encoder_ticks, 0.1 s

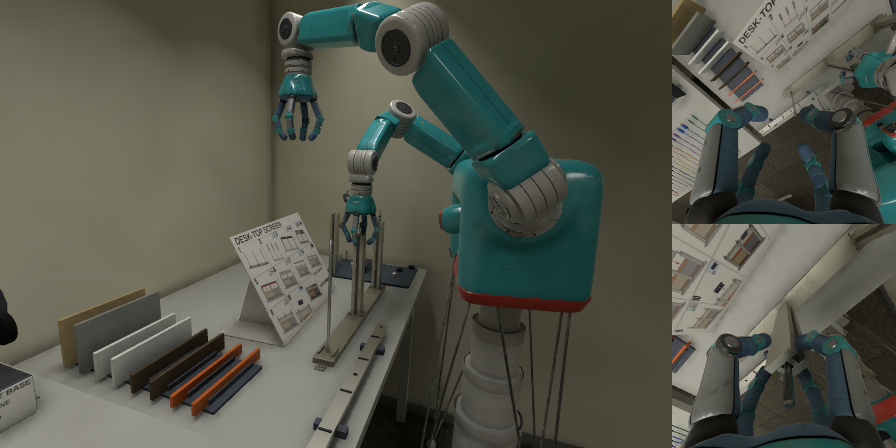R joints 124 33 -107 105 -59 59 87, 378 -30 239, 0 0 -100, -99 10 0, 42, tips 0 -28 123, 25 0 122, 0 28 123, -30 0 123. L joints 143 37 -127 56 -28 97 -59, 497 150 512, 0 0 -100, 0 -100 0, 50, tips 0 31 123, 32 0 123, 0 -32 123, -32 0 123. Torso joints 397. Base. Camera 203 942 477, 24 -95 -19, -97 -25 3
3461,2422,833,3247,1376,2720,3039,42,0,-28,123,25,0,122,0,28,123,-30,0,123,3678,2467,608,2688,1726,3155,1377,50,0,31,123,32,0,123,0,-32,123,-32,0,123,397,0,0,2048

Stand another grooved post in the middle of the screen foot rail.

3461,2422,832,3247,1376,2723,3038,43,0,-28,123,38,0,123,0,28,123,-29,0,123,3678,2468,608,2689,1726,3155,1377,50,0,32,123,31,0,123,0,-31,123,-31,0,123,397,0,0,2048
